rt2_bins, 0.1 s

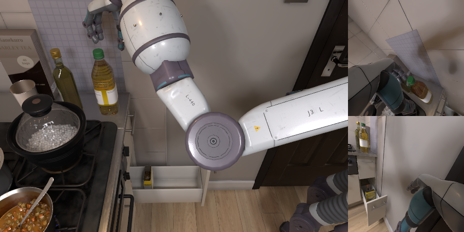R 304 -72 651, 24 31 -92, 97 -17 19, 119, tips 21 -14 152, 30 130 154, 6 130 155. L 805 458 1005, 5 1 -100, -97 -23 -5, 70, tips 21 -13 153, 30 -103 155, 6 -103 155. Camera 133 872 1396, 49 -53 -69, -72 -69 1

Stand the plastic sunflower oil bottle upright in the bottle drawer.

0 128 128 128 128 128 128 0 128 128 128 128 128 128 128 128 128 133 126 128 129 127 130 104 128 128 128 128 128 128 128 128 128
